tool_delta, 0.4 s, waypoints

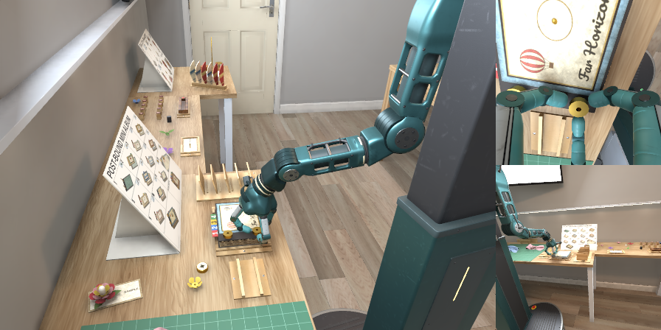R 33 680 762, 0 100 0, 98 0 -19, 31, tips 0 -25 136, 21 12 137, -20 12 137. Base. Camera 709, 1 52 86, 100 -1 0

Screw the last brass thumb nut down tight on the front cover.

R501501500500500500489t500505500i495497500m505497500 B500500499
